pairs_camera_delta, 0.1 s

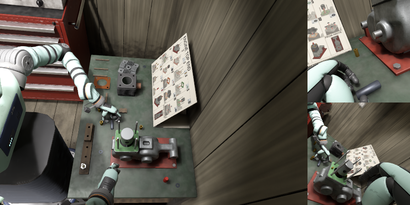R -132 239 679, -6 34 94, 37 -87 33, 49, tips 12 -3 105, 13 82 105, 6 37 62. L -208 100 1093, 0 85 52, -99 7 -11, 16, tips 14 -19 91, 14 -59 92, 6 -37 63. Base. Camera 1797, 13 -51 -85

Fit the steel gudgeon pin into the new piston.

R: position x=+0 y=+0 z=+0 grip=-1 thumb thumb_x=+0 thumb_y=+0 thumb_z=+0 index index_x=+0 index_y=+0 index_z=+0 middle middle_x=+0 middle_y=+0 middle_z=+1 | L: position x=-2 y=+5 z=+9 rotation rx=+0.0 ry=+0.0 rz=-0.1 grip=+1 thumb thumb_x=+0 thumb_y=+0 thumb_z=+0 index index_x=+1 index_y=+0 index_z=+0 middle middle_x=+0 middle_y=+0 middle_z=+0 | base forward=+0 left=+0 turn_left=+0.0
